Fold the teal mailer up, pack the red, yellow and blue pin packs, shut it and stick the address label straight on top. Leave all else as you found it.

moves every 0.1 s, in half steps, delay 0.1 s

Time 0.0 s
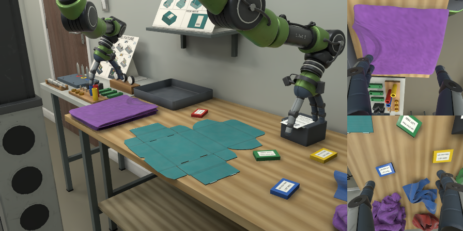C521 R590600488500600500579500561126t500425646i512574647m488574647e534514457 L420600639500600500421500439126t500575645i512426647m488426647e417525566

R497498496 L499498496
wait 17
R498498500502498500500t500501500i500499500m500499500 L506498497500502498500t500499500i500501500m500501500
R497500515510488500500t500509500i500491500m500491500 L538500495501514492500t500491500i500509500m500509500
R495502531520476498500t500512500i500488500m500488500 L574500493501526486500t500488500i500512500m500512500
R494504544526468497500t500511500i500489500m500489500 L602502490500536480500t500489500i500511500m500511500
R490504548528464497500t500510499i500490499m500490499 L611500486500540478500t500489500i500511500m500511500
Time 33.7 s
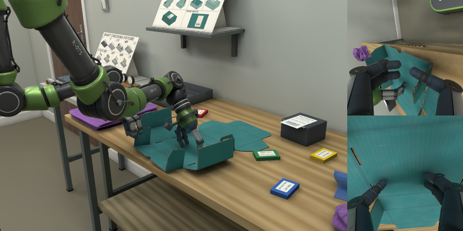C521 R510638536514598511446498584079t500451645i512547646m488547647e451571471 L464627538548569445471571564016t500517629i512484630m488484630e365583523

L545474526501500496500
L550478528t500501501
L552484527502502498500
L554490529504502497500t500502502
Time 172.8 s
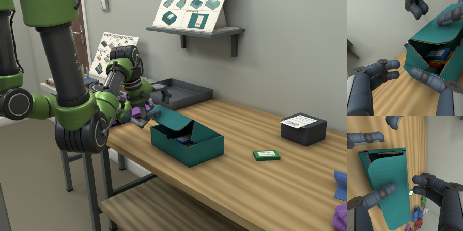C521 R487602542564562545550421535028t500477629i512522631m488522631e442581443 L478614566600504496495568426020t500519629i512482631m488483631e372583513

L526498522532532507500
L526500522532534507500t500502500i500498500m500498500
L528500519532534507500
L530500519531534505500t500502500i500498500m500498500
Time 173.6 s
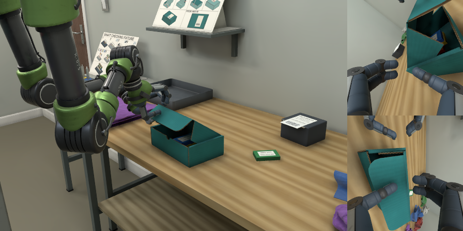C521 R487602542564562545550421535027t500477630i512522631m488522631e442582443 L488615572590517461468587464027t500523629i512478631m488479631e389580534

L537508516532534507500
L539510513531534505500t500502500i500498500m500497500
L541512511531534505500i500498500
Rt500499500 L540514509532534507500t500503500i500497500m500497500
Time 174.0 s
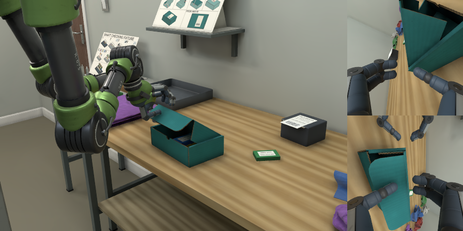C521 R487602542564562545550421535027t500477630i512522631m488522631e442582443 L494617575582527449461591485031t500525629i512477631m488476631e396577541

L542516507532532507500t500502500
L544518506534532506500t500503500i500497500m500497500
L543520504534532508500
L545522502534532508500t500503500i500497500m500497500
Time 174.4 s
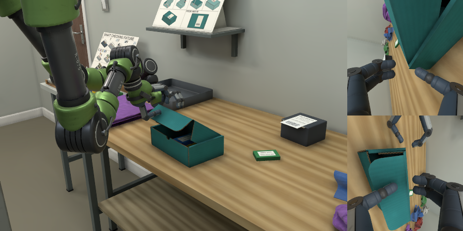C521 R487602542564562545550421535027t500477630i512522631m488522631e442582443 L502621576567542439457589514038t500528629i512473631m488473631e409571549

L544526498534530508500
Rt500499500 L544528496536528510500t500503500i500497500m500497500
L545532492536526510500
L545536490539526511500t500503500i500497500m500497500
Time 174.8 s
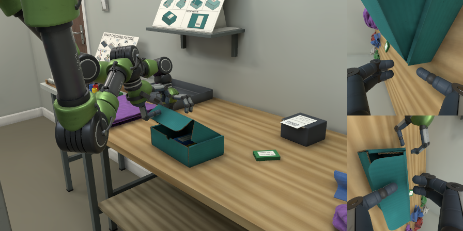C521 R487602542564562545550421535028t500477629i512522631m488522631e442582443 L509627576554558439457581539044t500531630i512471631m488470631e419565551

L546542484539524511500
L542544482537522512500i500498500
L528530485526514508500
L513514492
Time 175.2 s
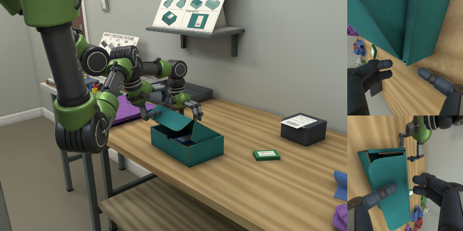C521 R487602542564561545550421535028t500477629i512522631m488522631e442582443 L516634574543572445459570559047t500533629i512468631m488468631e427560550

L503504495506502501500
hold
hold
hold
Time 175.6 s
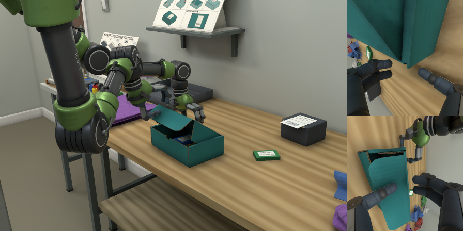C521 R487602542564561545550421535028t500477629i512522631m488522631e442582443 L517635574541574447459567562048t500533629i512468631m488468631e429558549

L493498495
L486498490
L481498487
R500500500t500500501 L481498487
R502512502498500502500 L486498490
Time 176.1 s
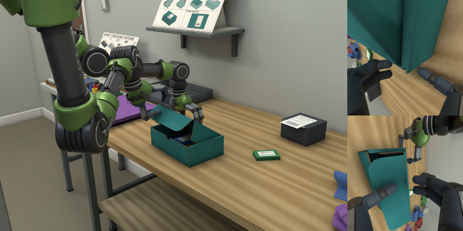C521 R487602542564562545550421535028t500477629i512522631m488522631e442582443 L515635573541574447459567562048t500533629i512468631m488468631e427561548

R505524503495500507500
R510532508492500512500
R514532510490500514500t500498501
R517532513492500512500
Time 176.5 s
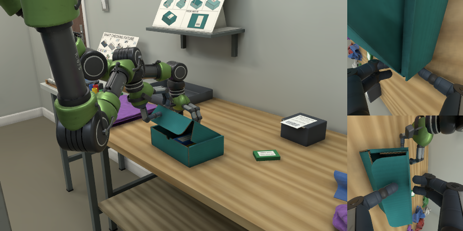C521 R488606543562565544553424537026t500478629i512522631m488522631e443581445 L514635572541574447459567562048t500533629i512468631m488468631e425562547

R518534511494500509500
R514534508t500498501
R507536503497500505500t500498501
R500536498497500505500t500498501
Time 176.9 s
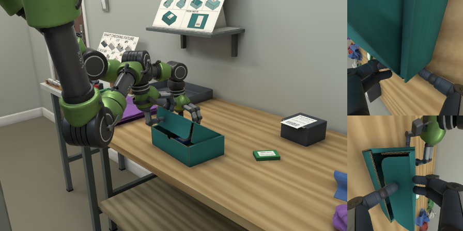C521 R490612545558571541558429541028t500477629i512522631m488522631e445580449 L514635572541574447459567562048t500533629i512468631m488468631e425562547

R493536493497500505500
R488536490
R484534489i500499499
R484526489500500502500t500502500
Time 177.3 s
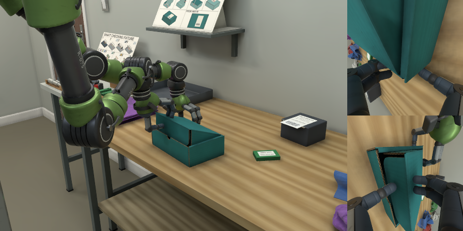C521 R489618544556573539559431542031t500474631i512523631m488523631e445581447 L514635572541574447459567562048t500533629i512468631m488468631e425562547

R486518488t500497499i500504499m500504499
R486512488t500495499i500505499m500505499
R486508488t500496499 Li500500499
R484506489498500502500t500488503i500510502m500510501
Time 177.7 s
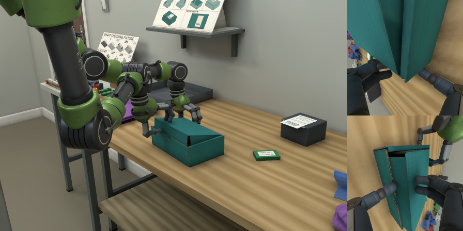C521 R487621542556573539560432542038t500472629i512528630m488528631e444581445 L514635572541574447459567562048t500533629i512468631m488468631e425562547

R484502489t500495500i500506500m500506499
R483500487t500492508i500510508m500510507
R486500488t500494508i500505507m500504507 Li500499500
R488508490i500503507m500502507
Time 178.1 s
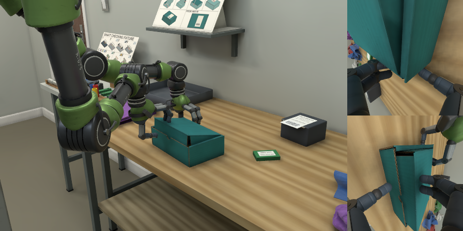C521 R484622541555574539561433542058t500464634i512538635m488538635e443581443 L514635572541574447459567562048t500533629i512468630m488468631e425563547

R488518492t500497503m500500504
R490528492i500499502m500499503
R491534494498500502500i500498502 Li500500501
R493536495m500498502
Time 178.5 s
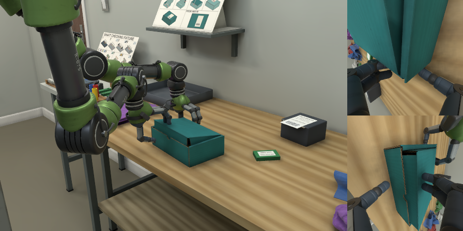C521 R483624540555574539561433542064t500459639i512541640m488541640e443582442 L514635572541574447459567562048t500533629i512468630m488468631e425562547

R495532497498500502500
R497522496498500502500
Ri500498500m500498500
hold
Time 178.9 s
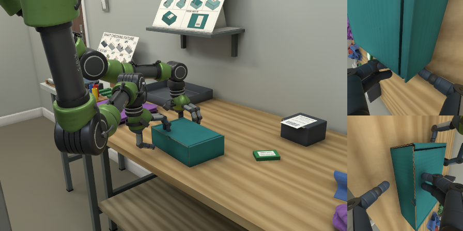C521 R482630539554575538562434543064t500459639i512540641m488541642e442582441 L514635572541574447459567562048t500533629i512468631m488468631e425562547

Ri500497500
Rm500497499
Ri500497499
hold
Rm500497499
R493488495 L506488501
R486464488 L518472509
R481446485i500499500m500499500 L525452514
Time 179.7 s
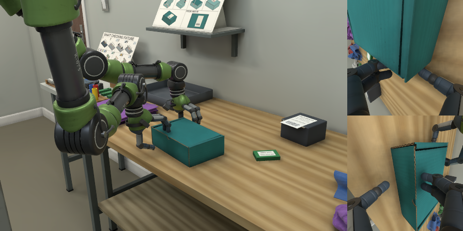C521 R482630539554575538562434543062t500459639i512539640m488539640e442582441 L514635572541574447459567562048t500533629i512468631m488468631e426562547

R477444484i500501500m500501500 L523434514
R481458485m500502500 L514440510
R488476490 L509458505
Ri500501500
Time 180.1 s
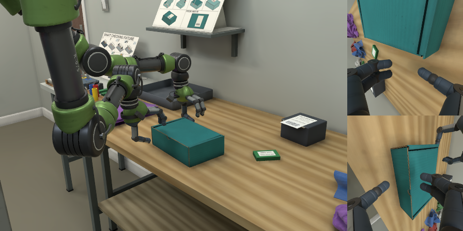C521 R478621536554575538562434543062t500459639i512538640m488539640e441582439 L518625574541574447459567562048t500533629i512468631m488468631e429559549

hold
hold
hold
Rt500499501i500502501m500502501
Rt500490505i500510505m500510505
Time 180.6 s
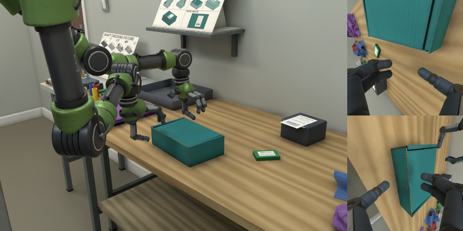C521 R478620536554575538562434543063t500459639i512539640m488539640e441582439 L519624575541574447459567562048t500533629i512468631m488468631e429559549

Rt500478507i500522507m500522507
Rt500471505i500529505m500529505
Rt500480503i500520503m500519503
Ri500511500m500511500
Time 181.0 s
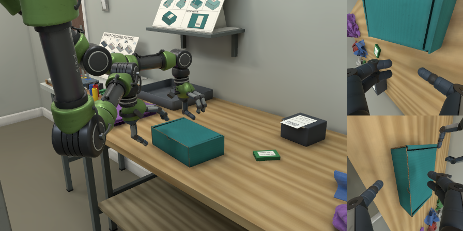C521 R478620536554575538562434543114t500434646i512565647m488565647e441582439 L518624575541574447459567562048t500533629i512468631m488468631e429559549

Rt500494499i500506499m500506499 L498498498
Rt500496499m500504499
hold
R503492495t500508500i500492500m500491500 L496492499496492501500t500492500i500508500m500508500
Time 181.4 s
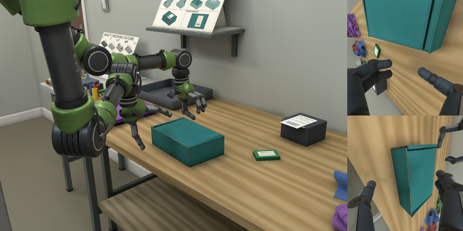C521 R478620536554575538562434543126t500426646i512573647m488573647e441582439 L518624575541574447459567562048t500533629i512468631m488468631e429559549

R515478493502500498500t500512500i500488500m500488500 L492480501488478500500t500498500i500501500m500501500
R527468489505500495500t500511500i500489500m500489500 L488472502482466499500t500491497i500506498m500506498
R534462488505500493500t500510499i500490499m500489499 L487468504478460500500t500495500i500506500m500506500
R538462487505500493500t500511500i500489500m500489500 L486470502476458502500i500505500m500505500
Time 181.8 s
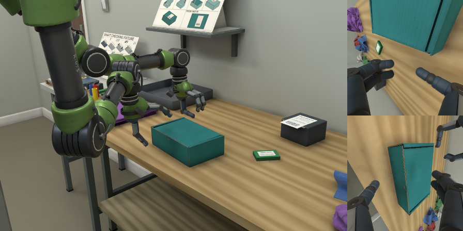C521 R481617535555574539561433542107t500437646i512561647m488561647e442582438 L518621575548570448452571551037t500526628i512473630m488473630e425562549

R541464489505502493500t500511500i500489500m500489500 L488472500476458504500t500497501i500505500m500505500
R543468488507502493500t500512500i500488500m500488500 L490476500476458504500t500495498i500504498m500504498
R545470488507502493500t500511500i500489500m500488500 L489480498477458506500t500489495i500508497m500508497
R547472488507500493500t500511500i500489500m500488500 L489482496477458506500t500499500i500501500m500501500
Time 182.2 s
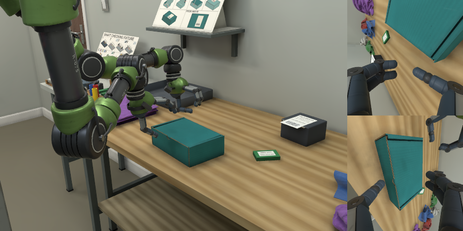C521 R487612534558571541559430540083t500449646i512550647m488549647e442582438 L516617576558565452441575530027t500522629i512478630m488478630e422564549

R547474490505500493500t500512500i500488500m500488500 L489486494477458508500t500503502
R549476489505500491500t500512500i500488500m500488500 L491488495477458510500t500506503i500497502m500497502
R549480489505502491500t500512500i500488500m500488500 L491490495477460510500
R551482491505502493500i500492500m500493500 L491492494478460512500
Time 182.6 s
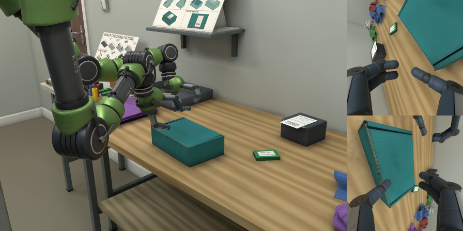C521 R497607532561567543555425537051t500465646i512534647m488533647e443582437 L515614575567562460432574500025t500522629i512479630m488480630e418567547

R551484491505502493500t500508498i500494499m500494499 L490494492480460512500
R551488491507500493500t500503500i500497500m500497500 L490496492478458512500
R553492491507500493500t500506499i500495499m500495499 L490498490478458512500
R554494493505500493500t500514496i500489497m500489497 L490498492478458514500
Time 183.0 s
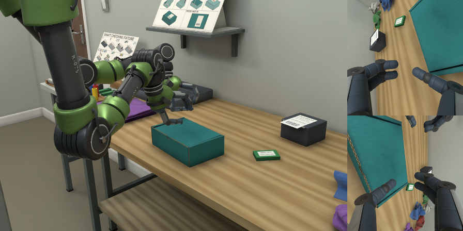C521 R506604531564563545552422535036t500473645i512527647m488526646e444582437 L513613574572563470431567474026t500522629i512479631m488479631e414569545

R554494493505502493500t500502500i500498500m500498500 L490500490478460516500
R554496493505502493500t500497501m500502501 L490500490478460516500
R554500493505502493500 L490502488478462516500
R552502495505500493500 L490504488478462516500
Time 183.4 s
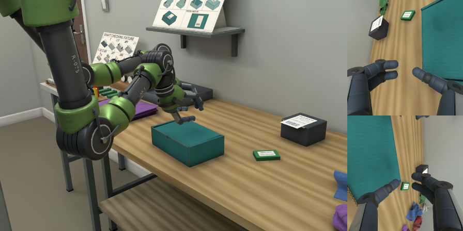C521 R516604530566559546550419532029t500477645i512523646m488523646e446582438 L512613573572566479434556449026t500522629i512479631m488479631e412571543

R552502495505500493500 L490504488479460518500
R552504495505500493500 L488504490479460518500
R554506494505502493500 L488504490479462518500
R554508494503502493500 L488504488479462518500
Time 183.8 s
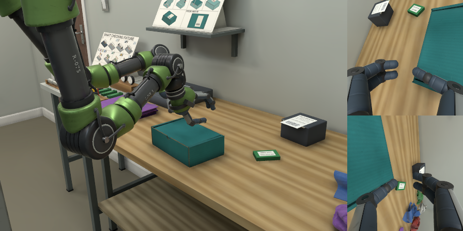C521 R525604529568555548546416529032t500475645i512524646m488524646e448582439 L510614572569572487444541428026t500522629i512479631m488479631e410573542

R552508497503500493500 L488504488477462520500
R552508497503500493500 L486504488477462520500
R552510497505500493500 L486504488477462520500
R552510497505500493500 L486504488477462518500
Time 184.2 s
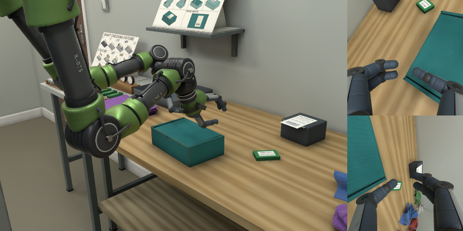C521 R535606529571551549543414528032t500475645i512524646m488524646e450581441 L508616570562578493459525412026t500522629i512479631m488479631e409573540

R552512497505500493500 L486504488477464520500
R550512497503500493500 L484504489477464520500
R550514497503502493500 L482504489475464521500
R550514497503502493500 L480502489475464521500
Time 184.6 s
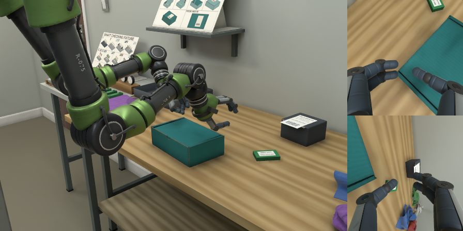C521 R544608528572548550540412526032t500475645i512524646m488524646e453581443 L505617568553584494477508403026t500522629i512479631m488479631e408574540

R550516497503500493500 L480502489475464521500
R553514499505500495500 L478500490475464521500
R551514499505500495500 L478500492473464521500
R551516499503500495500 L476498492473466521500
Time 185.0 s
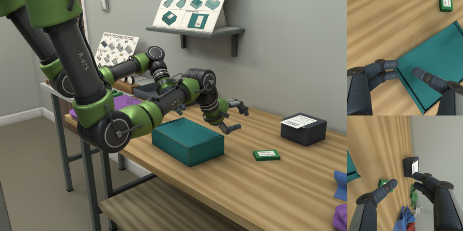C521 R552611528574544550537410524032t500475645i512524646m488524646e456580444 L502617567545589492496493400026t500522629i512479631m488479631e407575539

R551518499503500493500 L474496492473466521500
R551516499503500493500 L472494491473468519500
R549518499503500493500 L470494493471468519500
R549516501503500493500 L468492493471468519500
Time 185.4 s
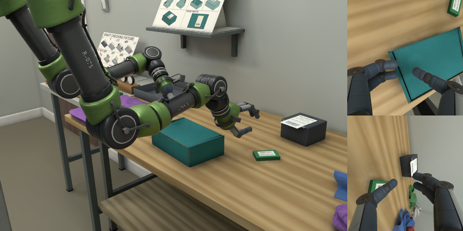C521 R563614529576540552534408522032t500475645i512524646m488524646e462578447 L497617565535593485521477405026t500522629i512479631m488479631e404576539

R549518501503500493500 L466488494469468520500
R551516501503500493500 L464486494469468520500
R551516501503500493500 L463484496469468520500
R541512501503500493500 L469486497475474517500
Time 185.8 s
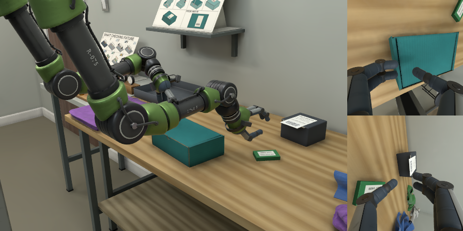C521 R572617529577536552530407520032t500475645i512524646m488524646e467576450 L492615564527593474542464417026t500522629i512479631m488479631e401577539

R522508500 L481490497
L489496498492494503500
L496498499498498500500
L498498498
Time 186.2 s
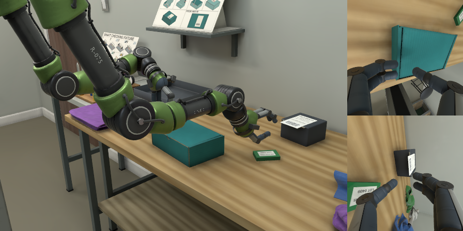C521 R576619530578534553528406519032t500475645i512524646m488524646e469575450 L488614564525591467552459425026t500522629i512479631m488479631e400577539

hold
B501500500
B508501500
B518502500
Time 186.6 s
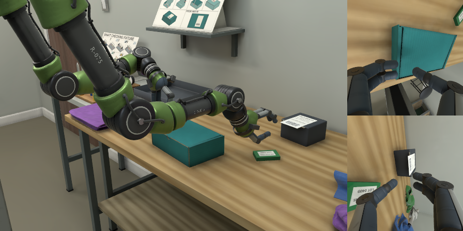C521 R576619530578534553528406519032t500475645i512524646m488524646e469575451 L488614564525591468552459425026t500522629i512479631m488479631e400577539

B525502500
B524502500
B514501500
hold
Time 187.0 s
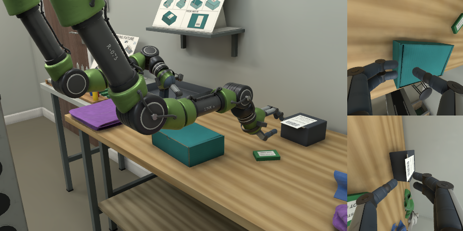C521 R585620537578535552529406520032t500475645i512524646m488524646e477575457 L498615572524591467552459425026t500522629i512479631m488479631e408577546

hold
hold
hold
hold
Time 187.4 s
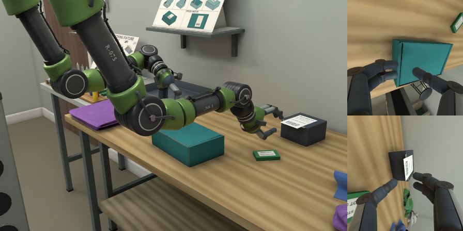C521 R582618535578533553528406519032t500475645i512524646m488524646e476575457 L495613570525591468552459425026t500522629i512479631m488479631e407577545

R507506505
hold
hold
hold
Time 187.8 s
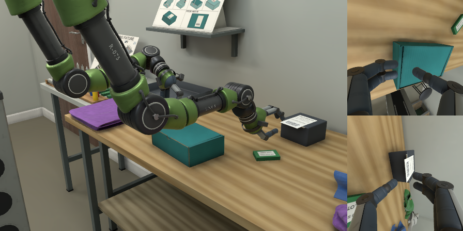C521 R584619536578534553528406519032t500475645i512524646m488524646e477575457 L496614571525591468552459425026t500522629i512479631m488479631e408577545

hold
hold
hold
R516508511t500501500i500499500m500499500
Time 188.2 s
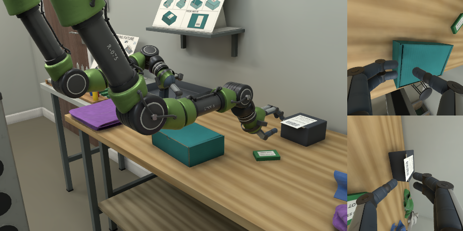C521 R584619536578534553528406519032t500475645i512524646m488524646e477575457 L496614571525591468552459425026t500522629i512479631m488479631e408577545

R534516520t500504499i500497499m500497499
R548522530t500501500i500499500m500499500
R548524532t500505499i500496499m500496499
R539518528t500499501i500501501m500501501
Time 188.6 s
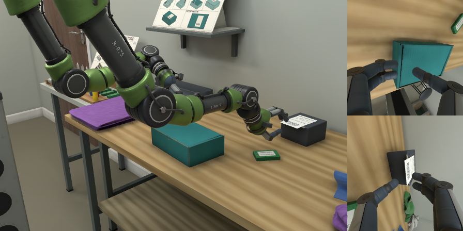C521 R591622541578534553528406519028t500477645i512522646m488522646e485570463 L496614571525591468552459425026t500522629i512479631m488479631e408577545

R530508519t500503500i500498500m500498500
R523502514t500501501i500498501m500498501
R519498513t500502500i500498500m500498500
R519500513t500506498i500495499m500495499
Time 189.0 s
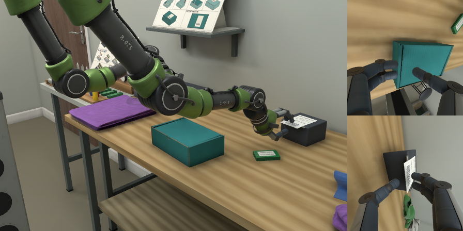C521 R595624544578534553528406519024t500479645i512521647m488521647e489566466 L496614571525591468552459425026t500522629i512479631m488479631e407577545

R519500513t500500501i500499500m500499500
R514500508t500499500
Rt500497501
hold
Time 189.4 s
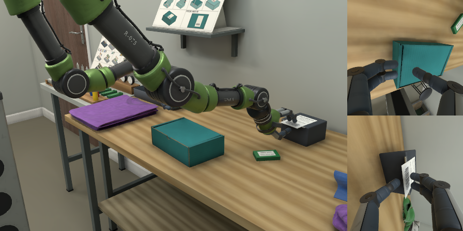C521 R599624546578534553528406519022t500480645i512519646m488519646e494562470 L496614571525591468552459425026t500522629i512479631m488479631e407577545

hold
Rt500504500i500495500m500495500
hold
Rt500505500i500495500m500495500
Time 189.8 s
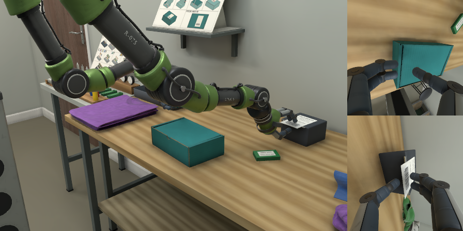C521 R599624546578534553528406519019t500481645i512517647m488517647e494562470 L496614570525591468552459425026t500522629i512479631m488479631e407577545

Rt500505500i500495500m500495500
Rt500505500i500495500m500495500
Rt500505500i500495500m500495500
Rt500505500i500495500m500495500
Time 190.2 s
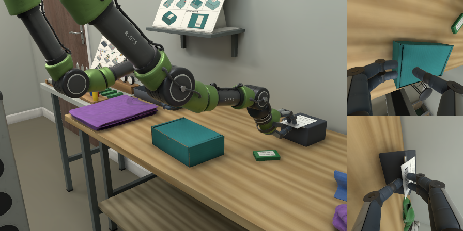C521 R599624546578534553528406519006t500488645i512511647m488511647e494562470 L496614571525591468552459425026t500522629i512479631m488479631e407577545

Rt500505500i500495500m500495500
Rt500505500i500495500m500495500
Rt500501499i500498499m500498499
Rt500505497i500495497m500495497
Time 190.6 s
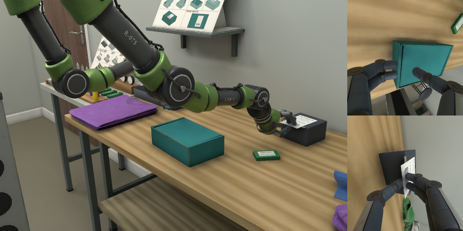C521 R599624546578534553528406519000t500491646i512508648m488508648e494562470 L496614570525591468552459425026t500522629i512479631m488479631e407577545

Rt500509495i500493496m500493496
Rt500510495i500492496m500492496
hold
hold
